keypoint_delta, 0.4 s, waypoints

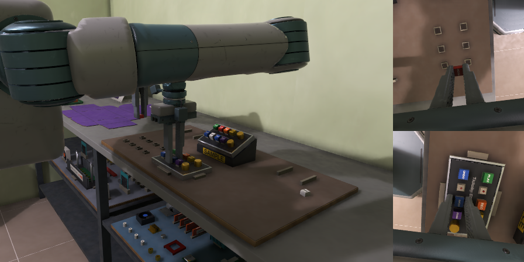R -58 344 901, 0 100 0, 79 0 61, 25. L -192 265 1113, 0 100 0, -79 0 -61, 18. Base. Camera 397, 1 28 96, 100 -3 0

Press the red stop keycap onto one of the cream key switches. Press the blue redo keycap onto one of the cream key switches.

R557468476484500510517500489 L569509428506500505493500494 B500500500
